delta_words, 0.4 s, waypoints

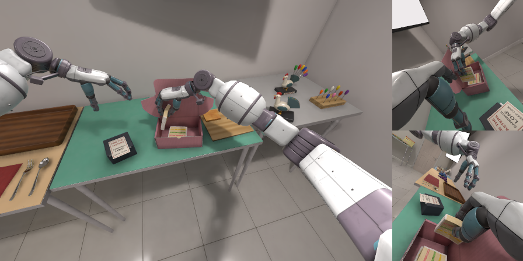R -152 460 571, -37 93 4, -93 -37 8, 10, tips 22 42 153, 30 72 155, 6 73 155. L -360 367 530, 16 98 6, -91 18 -36, 119, tips 21 14 152, 30 -130 154, 6 -130 154. Base. Head -8 46. Camera 635, 0 72 70, 100 0 0

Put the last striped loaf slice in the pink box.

R right 10 down 57 near 1 close 1t500501500i500499500m500500500 L right 0 B500500500 E500500
